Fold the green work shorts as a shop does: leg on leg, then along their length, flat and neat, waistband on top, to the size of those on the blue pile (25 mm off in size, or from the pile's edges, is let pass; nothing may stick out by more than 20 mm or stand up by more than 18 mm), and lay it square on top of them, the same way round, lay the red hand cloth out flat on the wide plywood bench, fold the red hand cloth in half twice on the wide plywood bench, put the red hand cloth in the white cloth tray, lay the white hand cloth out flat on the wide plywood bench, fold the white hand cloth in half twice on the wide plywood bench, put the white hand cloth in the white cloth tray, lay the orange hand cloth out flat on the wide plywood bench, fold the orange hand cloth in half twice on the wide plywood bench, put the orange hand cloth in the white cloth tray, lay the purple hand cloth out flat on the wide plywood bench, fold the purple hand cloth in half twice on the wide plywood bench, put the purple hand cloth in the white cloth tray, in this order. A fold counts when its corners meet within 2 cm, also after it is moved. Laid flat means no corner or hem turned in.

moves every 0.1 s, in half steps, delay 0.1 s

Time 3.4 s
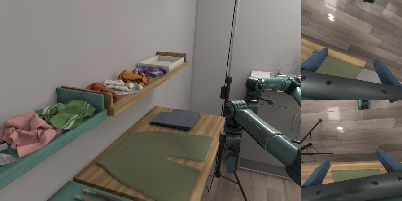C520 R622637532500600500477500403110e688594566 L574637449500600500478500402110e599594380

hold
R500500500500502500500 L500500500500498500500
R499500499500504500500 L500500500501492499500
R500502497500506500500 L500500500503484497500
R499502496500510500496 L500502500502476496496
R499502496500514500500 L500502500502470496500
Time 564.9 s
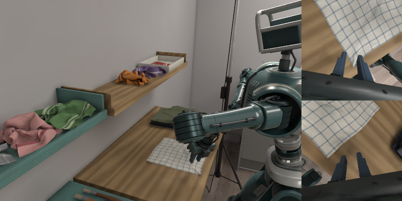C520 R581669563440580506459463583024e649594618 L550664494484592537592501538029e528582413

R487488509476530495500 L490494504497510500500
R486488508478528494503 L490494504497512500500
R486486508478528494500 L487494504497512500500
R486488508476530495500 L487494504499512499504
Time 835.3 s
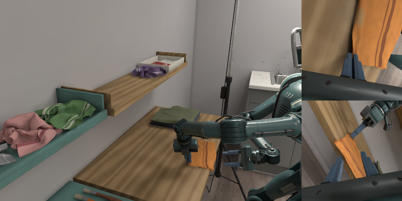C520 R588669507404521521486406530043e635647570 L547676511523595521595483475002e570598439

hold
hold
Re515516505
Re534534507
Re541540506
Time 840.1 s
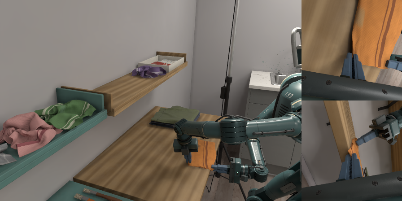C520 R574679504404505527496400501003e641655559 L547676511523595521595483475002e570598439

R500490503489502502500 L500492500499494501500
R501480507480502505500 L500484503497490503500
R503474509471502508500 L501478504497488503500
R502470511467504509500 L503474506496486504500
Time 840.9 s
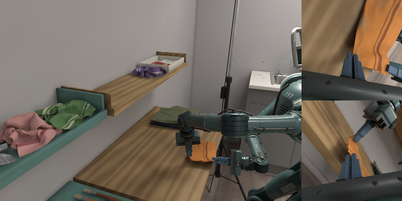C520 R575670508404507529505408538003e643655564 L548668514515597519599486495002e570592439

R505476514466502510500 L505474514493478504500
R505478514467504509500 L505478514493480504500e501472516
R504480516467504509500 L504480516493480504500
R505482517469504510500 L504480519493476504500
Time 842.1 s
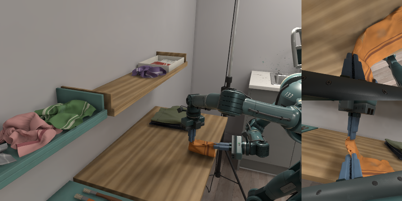C520 R578657520405509530525464590003e651660574 L551655526500600503587498550002e571578455

R506490521467504509500 L506492524497474500500
R506492521466506510500 L506494524499474501500
R506492521466506510500 L506494524500474500500
R505492523469504510500 L508494526500476500500
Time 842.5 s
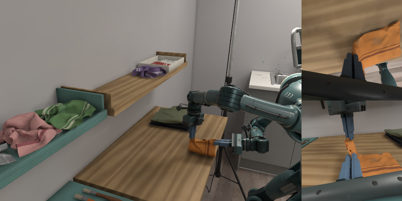C520 R580655525405510531530490595003e655662578 L553654532500600501575500566002e572577462

R506494524467504509500 L506496524500476500500
R508498523467506509500 L506498524500474500500
R506498521466506510500 L506498524499474499500e506496530
R505500523466506510500 L506500524499474499500e507494531
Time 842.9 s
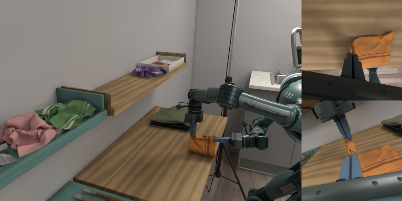C520 R581654530406511531533517593003e659663580 L554653537500600500560500580002e573576467

R506500524467504509500 L506502527500472500500
R506504524469504510500 L508506526500472500500
R505508523467506512500 L506508524500472500500
R506512524467506509500 L506510524500472500500
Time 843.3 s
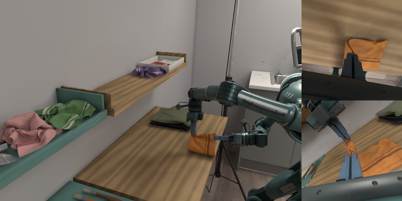C520 R582655535406512531533542584003e665665583 L556654543500600500542500591002e574576473

R506512524467506509500 L508510526500472500500
R508514526467506509500 L508512526500472500500
R508514526466506510500e524502516 L508514526500472500500
R506518527466506510500 L506516527500472500500
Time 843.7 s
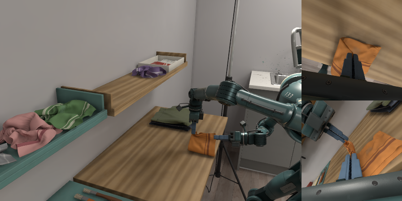C520 R584657540406514532533565569003e671666586 L557656548500600500521500598002e576577479

R506520527469506510500 L508518529500474500500
R509522530469506510500 L508520529501474501500
R507524531467506509500 L508522529501474501500
R509526533467508509500 L508524529500474500500
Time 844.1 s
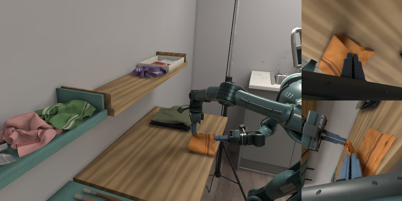C520 R586662547407515533530582549003e678667589 L559660555500600500501500600002e577580486

R507528534469508510500 L508524529500474500500
R509532533470506509500 L508528529500476500500
R510532537471506508500 L508530529500476500500
R510530537476506506500 L508530529500478500500
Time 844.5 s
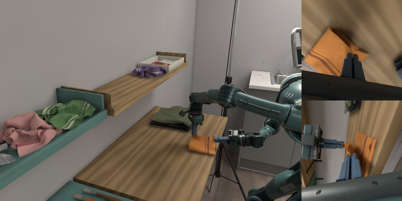C520 R587669554407517534526593526003e685666593 L561666561500600500481500598002e580585493

R509526533479506506500 L508528529500482500500
R506520524483504505500 L506522521500488500500
R504512516491502503500 L502512511
R501506507496500501500 L501506504501498501500
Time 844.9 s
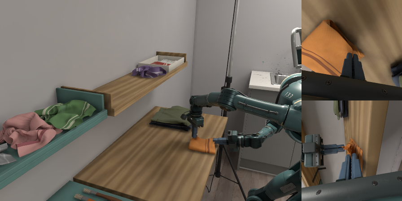C520 R589674561408518534523597511003e691665596 L562672566500600500470500595002e584591499

hold
L500500500500500500500
hold
hold
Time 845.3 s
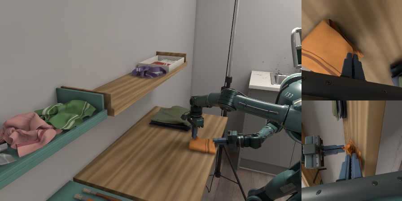C520 R589674561408518534522597510003e692665597 L562672567500600500469500595002e584591500

hold
R500502500497502500500 L500502500500494500500
R500504500494502503500e496498501 L499506501500488500500
R497504500493502504500 L499510501500486500500e497518500
R497506500491502503500 L500512503500484500500
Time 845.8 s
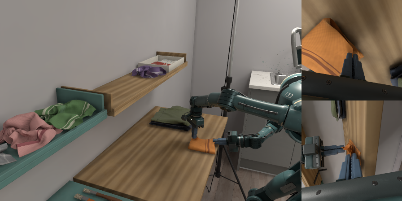C520 R589674561408518534522597508003e692665597 L562673567500600500465500594002e584592500

R499506499491500503500 L499512501500484500500
R500504500494500503500 L500508503500486500500
R499502501 L499506501
hold
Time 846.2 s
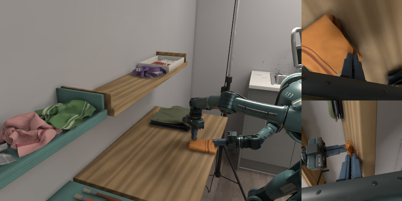C520 R589675561408517534519598503003e692665596 L562675567500600500454500589002e584595500

hold
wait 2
L500498500500498500506
L499498501501496499513
L496496501
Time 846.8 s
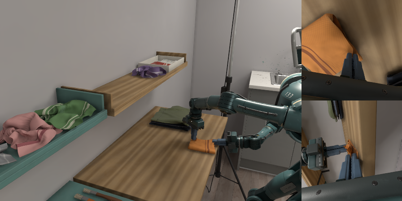C520 R588675561408517534519598502003e692665596 L562675567500600500453500588006e584595500

L496494501499496499505
L497488503499494499500
L499484501500494500506
L500474497500490500500
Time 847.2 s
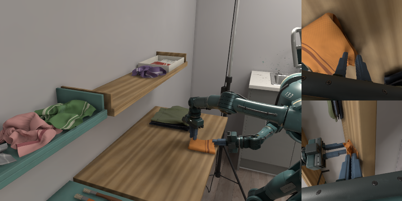C520 R588675561408517534519598502003e692665596 L561674568501600500450501587020e584595501

L502464493500488500506
L503456489500486500500
L505456482500484500509
L505472479500480500500
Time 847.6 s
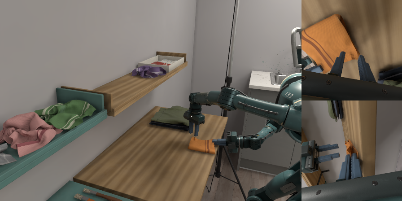C520 R588675561408517534519598502003e692665596 L561666566501600500443500582032e583589498

L508488479500474500512
L511494473499468499500
L514496471499466499514
L515498467500466500500
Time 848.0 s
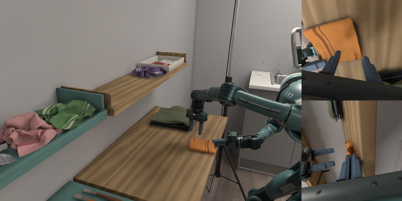C520 R588675561408517534519598502003e692665596 L563662561501600500428500569052e580582492

L520498462500468500512
L521498461499468499500
L521500461499470499505
L515500469500478500500
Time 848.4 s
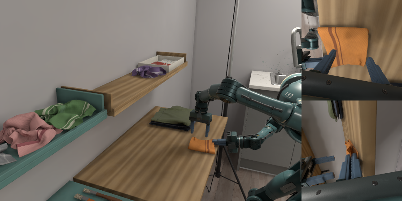C520 R588675561408517534519598502003e692665596 L567661553500600500413500549073e579576486

L509498480500486500500
L505500490
hold
hold
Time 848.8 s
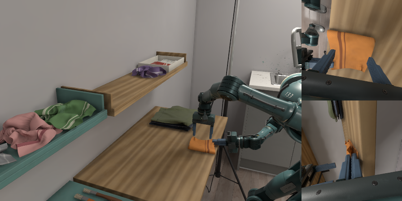C520 R588675561408517534519598502003e692665596 L570661548500600500407500538077e578573482

hold
L500504497500498500500
L500510492
L498518483500496500500
L496524479500496500503
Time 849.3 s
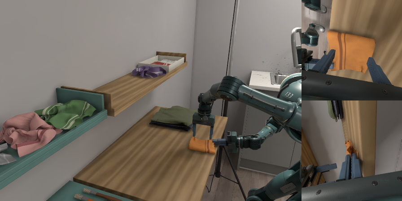C520 R588675561408517534519598502003e692665596 L570662547500600500407500537077e578573481

L496526479500496500500
L496524481500494500500
L498522486
L498522489
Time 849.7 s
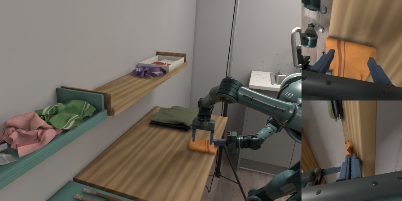C520 R588675561408517534519598502003e692665596 L569668543500600500406500533080e576574479

L496522490
L497520491
L497516494
L497514494
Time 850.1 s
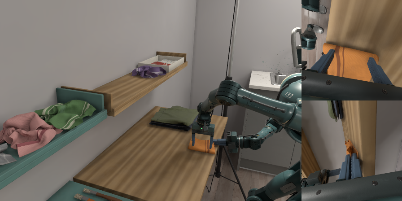C520 R588675561408517534519598502003e692665596 L568673541500600500406500533080e575577478

L497514494
L499514496e501504507
L499512496499498501497
L499510499500500500496
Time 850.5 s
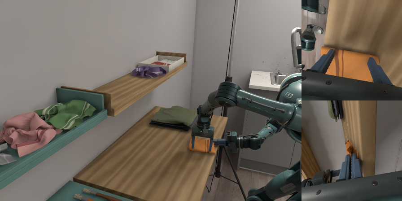C520 R588675561408517534519598502003e692665596 L568676539500600500406500533080e575578478

L499506499500500500490
L499504499500500500503
hold
hold
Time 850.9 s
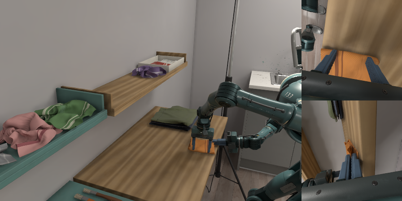C520 R588675561408517534519598502003e692665596 L568677539500600500406500533074e575578479

hold
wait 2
L500496500
L500492500
L500486500
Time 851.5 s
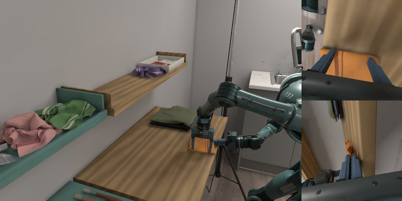C520 R588675561408517534519598502003e692665596 L568677539500600500406500533079e575578479

L500480500
L500478500
L500478503500500500493
L501476513499502499500
